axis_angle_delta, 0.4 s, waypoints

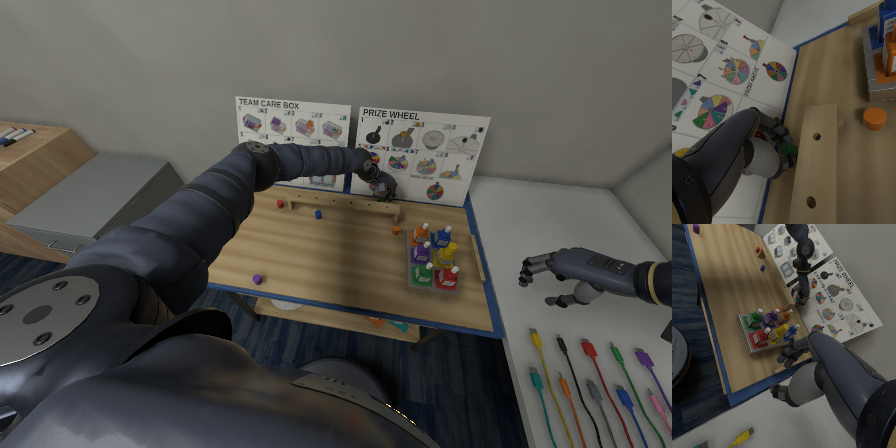R 430 -279 193, 0 0 -100, 58 82 0, 32, tips 15 23 125, 24 71 126, 7 70 125, -10 41 66, -22 39 59. L 700 93 34, 0 0 -100, -74 67 0, 14, tips 16 -33 124, 24 -62 125, 6 -62 125, -10 -41 58, -22 -41 52. Base. Head 23 53. Camera 119 29 626, 56 24 -79, 39 -92 0

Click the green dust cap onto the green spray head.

right gripper: 3.2; thumb: -0.1 0.0 0.0; ring: 0.0 0.0 -0.1; little: 0.0 0.0 0.0
left position: -1.1 -0.8 6.4; gripper: 0.0; thumb: 0.1 -1.7 -0.6; index: -0.1 0.7 -0.2; middle: 0.0 1.0 -0.4; ring: 0.0 -0.1 -0.1; little: 0.0 0.0 -0.1
base: 0.0 0.0 0.0
